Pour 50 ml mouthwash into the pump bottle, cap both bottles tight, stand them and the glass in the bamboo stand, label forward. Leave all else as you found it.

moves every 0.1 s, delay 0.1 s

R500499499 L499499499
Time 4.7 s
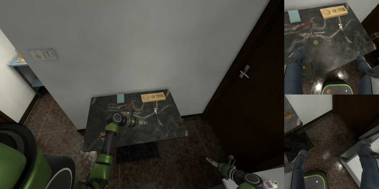C547 R622723307525582551592495462126t500425646i512574647m488574647e553660227 L487701375524580555594493468126t500575645i512426647m488426647e447660264

B501503502
B505509507
R498499500 L499500500 B510518514
B514528521
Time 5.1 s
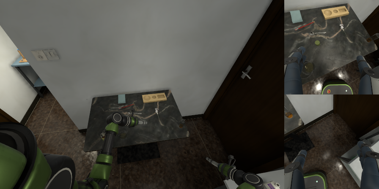C547 R622723308525582551592496462126t500425646i512574647m488574647e552660228 L486700376524580555594494468126t500575645i512426647m488426647e446660265

B518537527
B522545532
B524551537
B526556541
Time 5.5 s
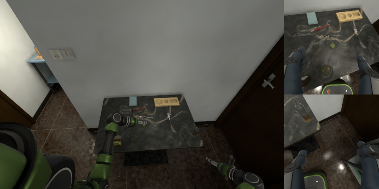C547 R621723308525582551592495462126t500425646i512574647m488574647e554660224 L486701376524580555595493468126t500575645i512426647m488426647e449660263

B528559544
B529561545
B528561545
B528560544
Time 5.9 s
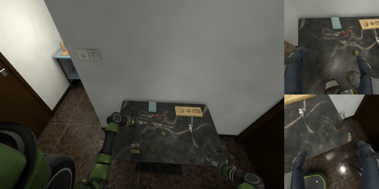C547 R622723307525582551592495462126t500425646i512574647m488574647e555660223 L487701375524580555594493468126t500575645i512426647m488426647e450660262

B527557542
B525552539
B522546535
B519540530
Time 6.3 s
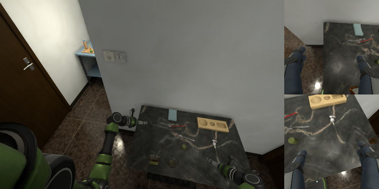C547 R622723307525582551592495462126t500425646i512574647m488574647e553660225 L487701374525580555594493468126t500575645i512426647m488426647e448660263

B516532524
B512523517
B507513510
hold
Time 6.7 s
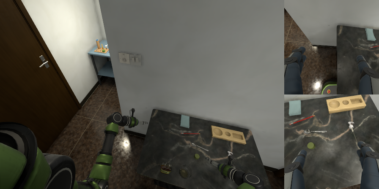C547 R623723306526582551592495462126t500425646i512574647m488574647e555660224 L488701374525580555594493468126t500575645i512426647m488426647e449660262

hold
hold
hold
hold
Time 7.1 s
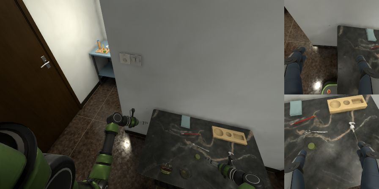C547 R622723307525582551592495462126t500425646i512574647m488574647e552660227 L487700375524580555594493468126t500575645i512426647m488426647e446660264

hold
hold
hold
hold
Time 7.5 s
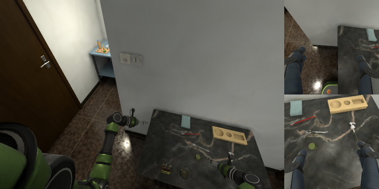C547 R622723307525582551592495462126t500425646i512574647m488574647e553660226 L487701375524580555594493468126t500575645i512426647m488426647e447660264

R508500493502503498500t500501500i500499500m500499500 L504501489502505498500t500498500i500502500m500502500
R517500486505507496500t500510500i500490500m500490500 L508504477504510496500t500490500i500510500m500510500
R532501475510513493500t500512500i500488500m500488500 L515508459507519492500t500488500i500512500m500512500
R544501466513518490500t500511499i500489499m500489499 L520510444510526489500t500489500i500511500m500511500
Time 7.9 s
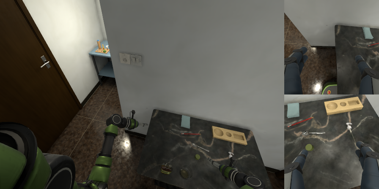C547 R626723305530580552590494457119t500431646i512567647m488567647e552660226 L489702371531578555592492461119t500569646i512433647m488433647e446660262

R553501459515523487500t500510499i500490499m500490499 L524512434513530487500t500489500i500511500m500511500
R557501456515525486500t500511500i500489500m500489500 L526513430514532485500t500489500i500511500m500511500
R558502455515525486500t500512500i500488500m500488500 L527514429514532485500t500493500i500505500m500505500
R559501456515525486500t500505501i500496501m500496501 L527513430514532484500t500491500i500506500m500506500
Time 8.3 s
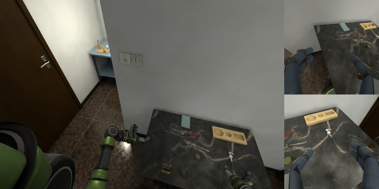C547 R644723292554564554575492434092t500445645i512553647m488553647e549660225 L498706349560563549570487430091t500555646i512446647m488446647e446660250

R558500456514526486500t500517500i500487500m500487500 L527513430513532484500t500498500i500502500m500502500
R558499455513527486500t500502500i500498500m500498500 L527513430513532484500t500493500i500506500m500506500
R557498455512527486500t500514498i500489499m500489499 L526513430513532483500t500480498i500516499m500516499
R555498457511525487500t500496500i500502500m500502500 L525512433513531484500t500497500i500503500m500503500
